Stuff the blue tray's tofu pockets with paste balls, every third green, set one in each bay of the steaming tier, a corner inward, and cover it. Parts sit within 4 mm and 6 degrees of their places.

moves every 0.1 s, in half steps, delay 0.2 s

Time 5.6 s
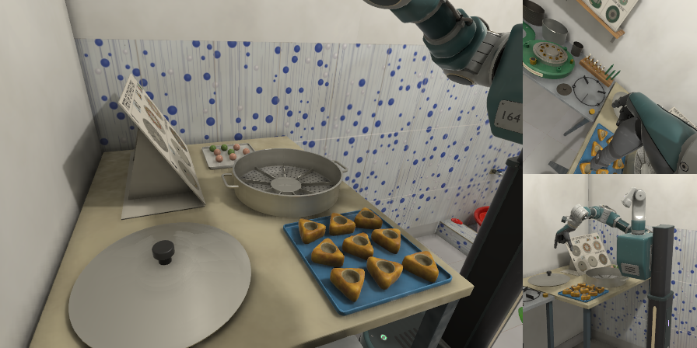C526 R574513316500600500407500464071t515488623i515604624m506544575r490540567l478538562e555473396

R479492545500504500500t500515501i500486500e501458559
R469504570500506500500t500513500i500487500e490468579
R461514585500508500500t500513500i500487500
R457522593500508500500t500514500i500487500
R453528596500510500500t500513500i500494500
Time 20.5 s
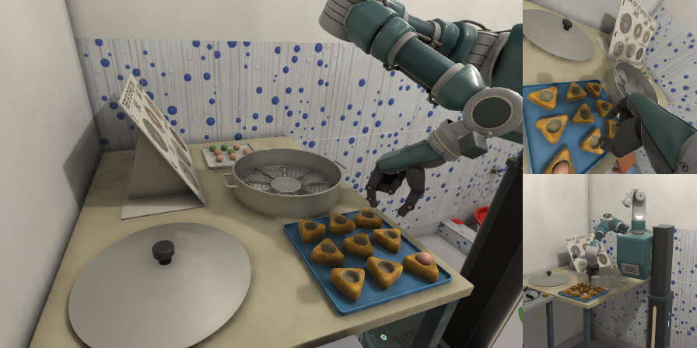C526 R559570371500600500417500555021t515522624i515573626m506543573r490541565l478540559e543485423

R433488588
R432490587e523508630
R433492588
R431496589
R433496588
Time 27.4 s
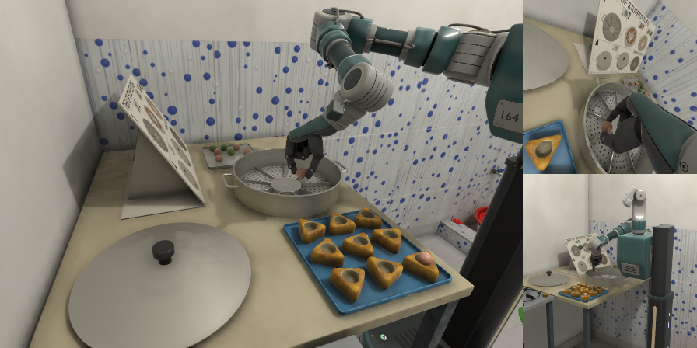C526 R528569392499600500417499555009t515529624i515563625m506544569r490541562l478540556e544496454

R561510401e487480376
R560512402e498474375
R561516404e506490379
R558516406
R556520410
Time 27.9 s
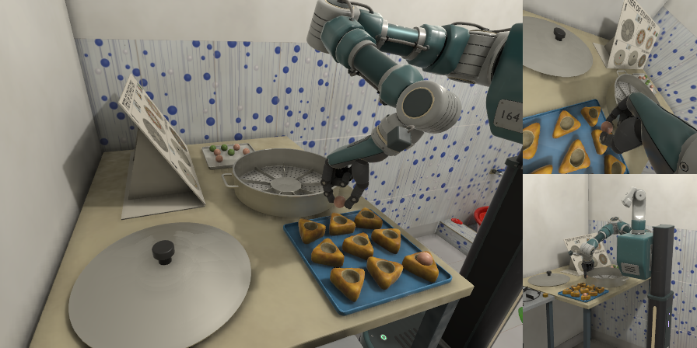C526 R543572366499600500417500555009t515529624i515563625m506544569r490541562l478540556e541493421

R548522423
R540524439
R525526460
R515524477
R509514491
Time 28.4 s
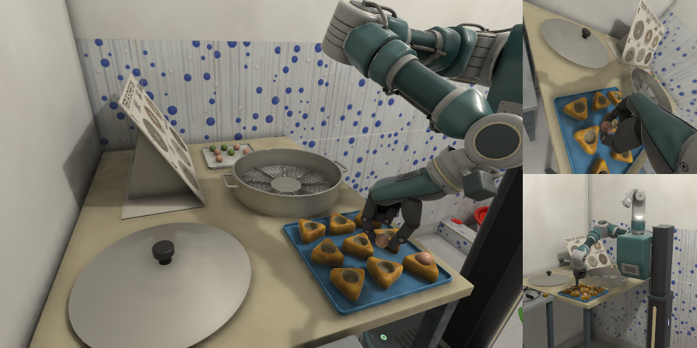C526 R556578346500600500417500555009t515529624i515563625m506544569r490541562l478540556e545499400

R503504498
hold
hold
hold
hold
R501500502
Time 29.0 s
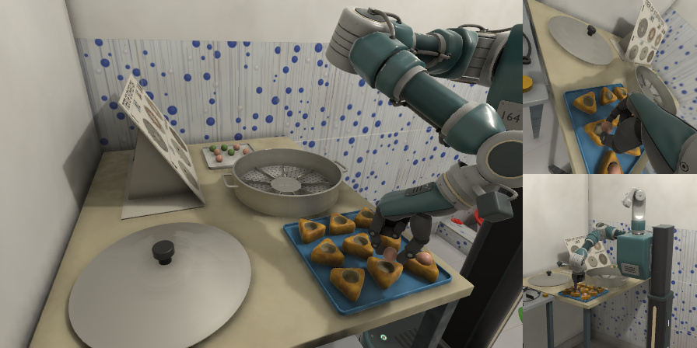C526 R557581344500600500417500555009t515529624i515563625m506544569r490541562l478540556e546501399

hold
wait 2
R503512498
R505524496
R505526496
R503518498
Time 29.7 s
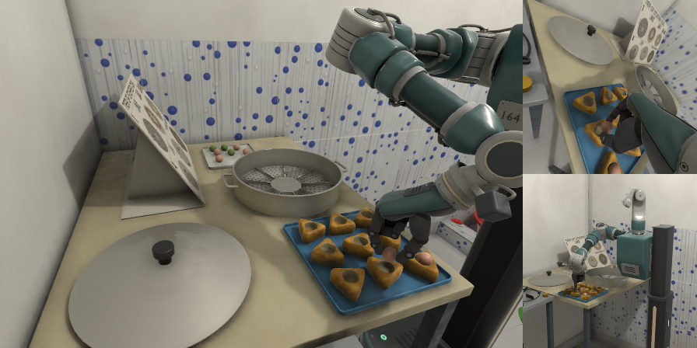C526 R557582344500600500417500555009t515529624i515563625m506544569r490541562l478540556e546502398

hold
R503502500
hold
hold
Rt500503499i500498500r500500499l500500499
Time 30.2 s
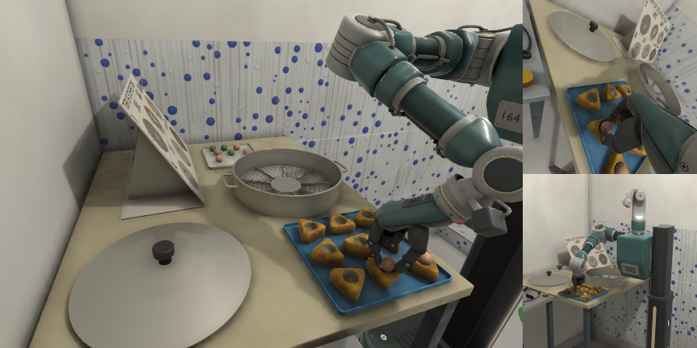C526 R557586344500600500417500555009t515529624i515563625m506544569r490541562l478540556e546504397

R502498499t500501500i500499500r500500499l500500499
R502496499t500499500i500501500r500500501l500500501
R502492499t500498500i500501500r500500501l500500501
R503482500t500498500i500502500
R501472504t500497500i500503500
R489466523t500494500i500507500m500500501r500500501
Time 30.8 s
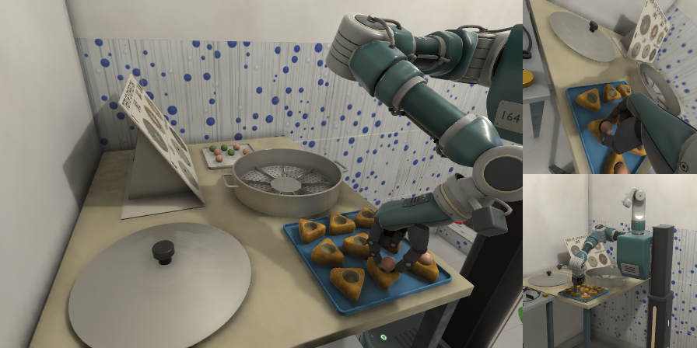C526 R557584344500600500417500555011t515527624i515564625m506544569r490541562l478540556e546503398

R476464545t500495500m500500502r500500502l500500501
R462468567i499505500m500499503l500500502
R454472583m500499503r500500502
R449478594502500499500m500500502r500500502
R447480598i500501500m500501502l501500501
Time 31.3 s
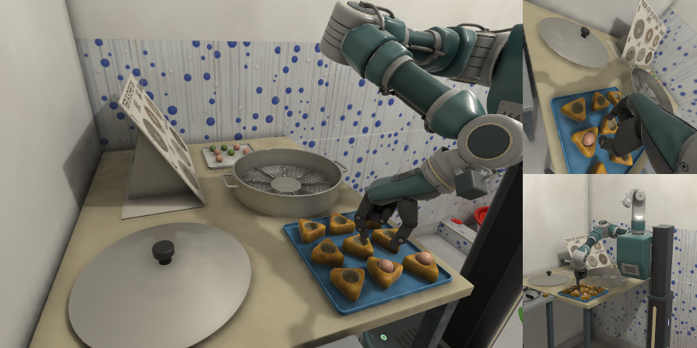C526 R551576355500600499417500555020t515522624i515571625m506543571r490541564l478540558e542495413

R446482599l501499501
R445484597
R446486596m500500501
R446488596
R446490596e531492611
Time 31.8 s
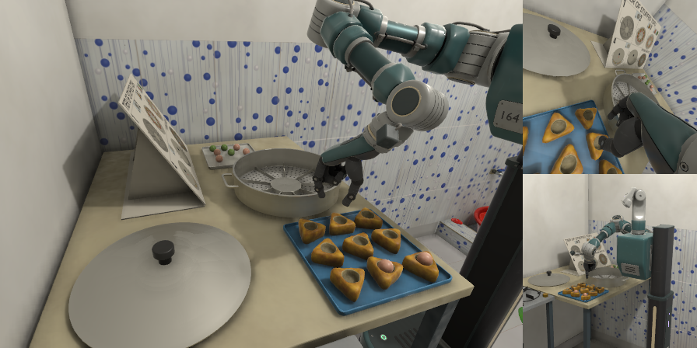C526 R536571381500600500417501555021t515522624i515573625m506544573r490541565l479539559e543491444

R446492599e538496611
R446492599e544504604
R445494597e547514599
R446496596e551532597
R446496596e554536592
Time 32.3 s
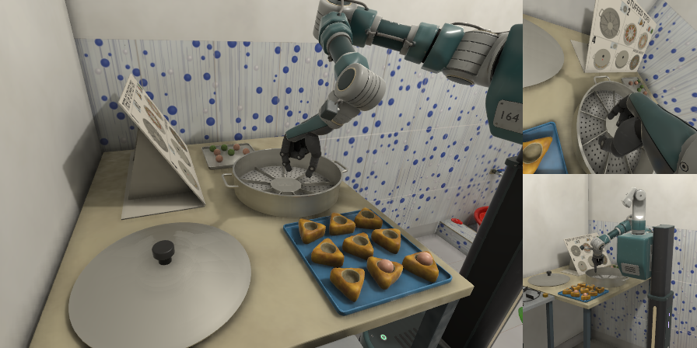C526 R520569407500600500417500555021t515522624i515573625m506543574r490541566l479539559e553491472

R446498599
R445500597e553534566
R445502597498500501500e551532557
R445502597e548526549
R445502597
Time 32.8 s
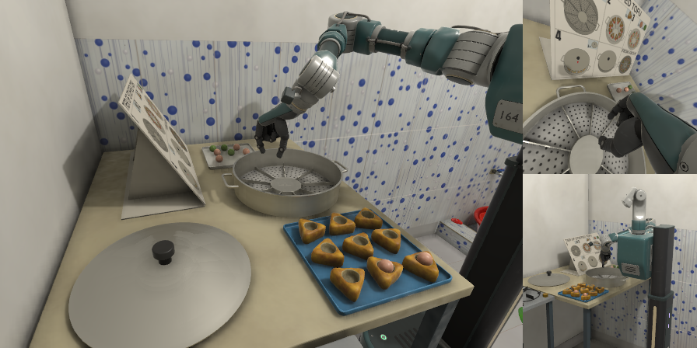C526 R505569433501600500417500555021t515522624i515573625m506543574r490541566l479539559e567500491

R446508599
R446512599
R446516596
R448522595
R447528590
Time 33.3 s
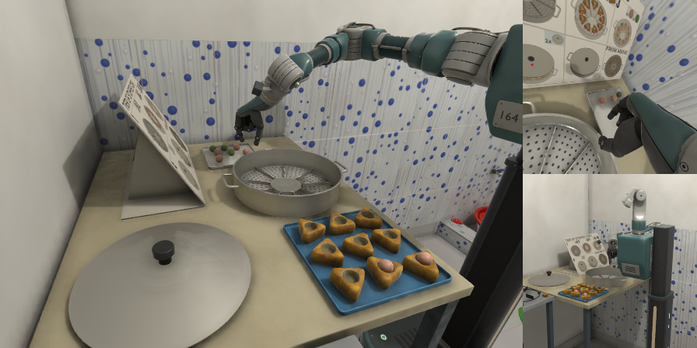C526 R490571459501600499417501555021t515522624i515573625m506543574r490541566l479539559e574504498

R454538580
R463546564
R478546538
R492538516
R500522503
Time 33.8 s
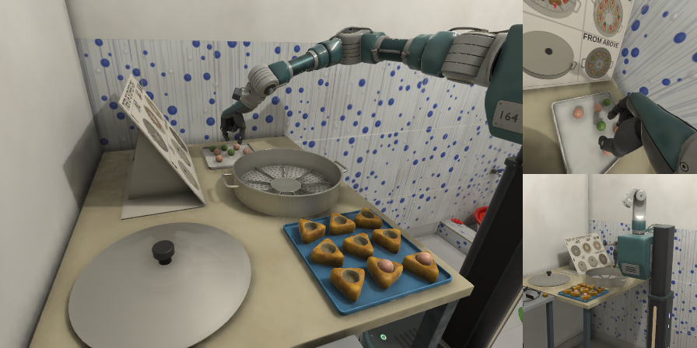C526 R477581481501600500417501555021t515522624i515573625m506543574r490541566l479539559e572507497

hold
hold
hold
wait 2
R503496498
hold
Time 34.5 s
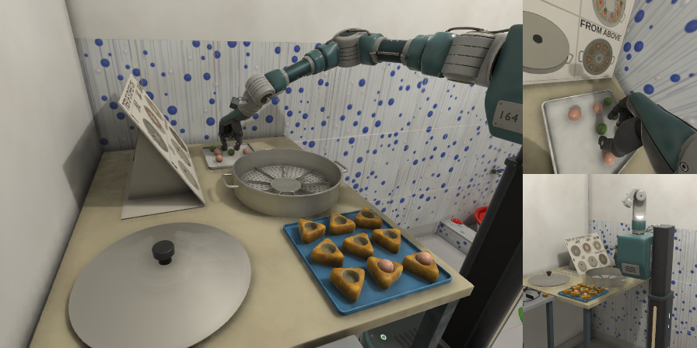C526 R477586482500600500417500555021t515522624i515573625m506543574r490541566l479539559e572507496

hold
R503498498
hold
R503500498t500503500i500498500
R502512499t500505500i500496500
R502524499i500496500
R503526500t500504500i500496500
R503520500t500504500i500495500
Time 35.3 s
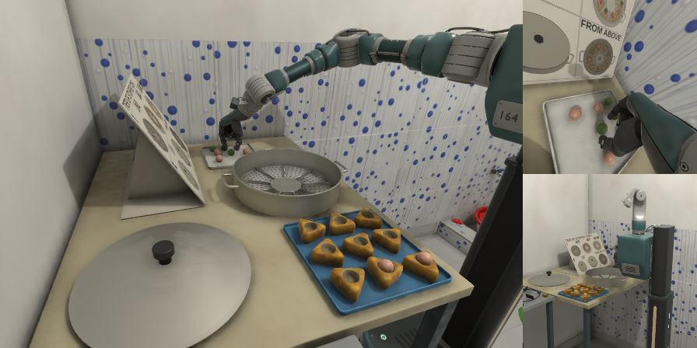C526 R477587482500600500417500555017t515525624i515570625m506543574r490541566l479539559e571508496

Rt500504500
R503502498501500502500t500504500i500495500
Rt500499500i500497500
Rt500503499i500496499m500500499
Rm500500497r500500498l500501498
